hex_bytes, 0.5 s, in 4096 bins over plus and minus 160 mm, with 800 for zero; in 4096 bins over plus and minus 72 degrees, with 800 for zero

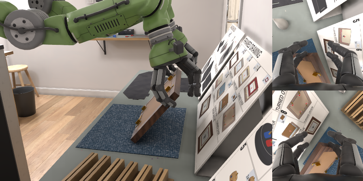R 108 235 616, 30 93 -20, -91 22 -35, 54, tips 19 -35 147, 18 35 147, -18 38 147, -18 -35 147. L 153 234 863, 35 93 8, 79 -25 -55, 54, tips 18 35 146, 18 -35 146, -18 -38 147, -18 35 147. Base. Camera 383, -1 33 94, 100 4 0

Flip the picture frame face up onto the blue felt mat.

8D373F69F89E8648229238008008008008008008007CC7F280080080086C8FD69775084A7E69288008008008008008008008237F0800800800800800800
